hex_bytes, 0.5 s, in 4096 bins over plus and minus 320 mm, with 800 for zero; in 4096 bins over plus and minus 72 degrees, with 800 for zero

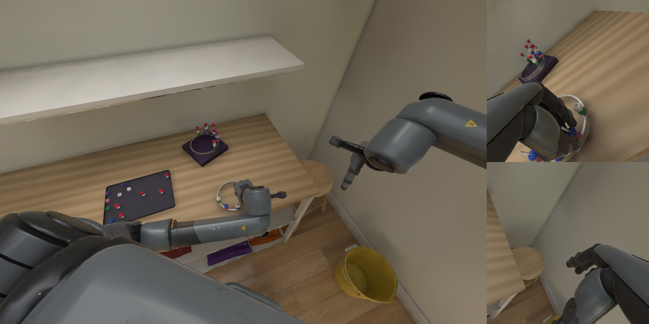R 306 426 309, 0 100 0, 61 0 79, 96, tips 17 -13 122, 29 106 123, 6 107 125, -18 107 121. L 15 665 347, 0 100 0, 38 0 -92, 10, tips 16 -32 124, 25 -59 125, 6 -56 125, -13 -42 59. Camera 1500, 0 78 63, 100 0 0

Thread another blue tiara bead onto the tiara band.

8008008008008008000008008008008008008008008008008008008007E57F06FC800800800BF680081F8018087CC8008007B68017FF80781A
